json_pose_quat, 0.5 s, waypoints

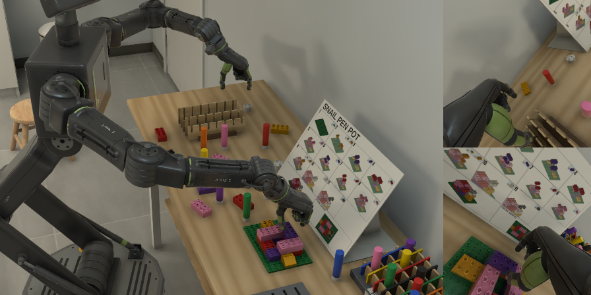R 672 -317 74, 0 0 -100, 93 36 0, 26, tips 15 18 124, 15 75 125, 6 43 69, -10 41 60, -22 40 54. L 500 280 183, -1 0 -100, -100 1 1, 50, tips 15 -3 125, 15 -92 125, 7 -44 74, -10 -41 66, -21 -39 60. Base. Camera 511 -1603 1143, -3 84 -54, 100 4 2
{"right": {"position": [0.672, -0.317, 0.074], "rotation": [0.001, 0.567, 0.824, -0.001], "gripper": 0.026, "thumb": [0.015, 0.018, 0.124], "index": [0.015, 0.075, 0.125], "middle": [0.006, 0.043, 0.069], "ring": [-0.010, 0.041, 0.060], "little": [-0.022, 0.040, 0.054]}, "left": {"position": [0.500, 0.280, 0.183], "rotation": [0.002, 0.703, -0.712, -0.001], "gripper": 0.050, "thumb": [0.015, -0.003, 0.125], "index": [0.015, -0.092, 0.125], "middle": [0.007, -0.044, 0.074], "ring": [-0.010, -0.041, 0.066], "little": [-0.021, -0.039, 0.060]}, "base": [0.000, 0.000, 0.000]}

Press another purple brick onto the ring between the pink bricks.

{"right": {"position": [0.689, -0.300, 0.054], "rotation": [0.004, 0.566, 0.824, -0.001], "thumb": [0.014, 0.018, 0.124], "middle": [0.006, 0.044, 0.073], "ring": [-0.010, 0.040, 0.065], "little": [-0.021, 0.039, 0.059]}, "left": {"index": [0.015, -0.093, 0.125], "middle": [0.007, -0.044, 0.075], "little": [-0.022, -0.039, 0.059]}}
